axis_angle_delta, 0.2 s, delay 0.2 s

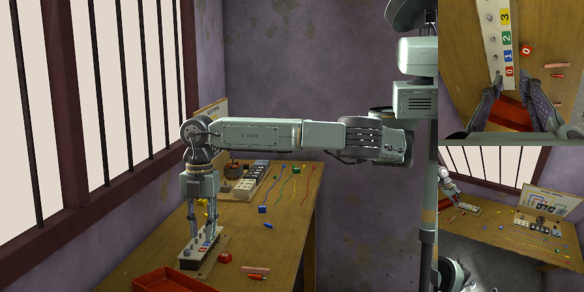R 676 360 98, 0 0 -100, -100 7 0, 32. Base. Camera 307 1441 556, 28 -94 -21, -96 -27 -4

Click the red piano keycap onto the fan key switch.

position: -3.9 -4.3 -1.5; rotation: 0.00 0.00 -1.00 9.2; gripper: 3.2
base: 0.0 0.0 0.0
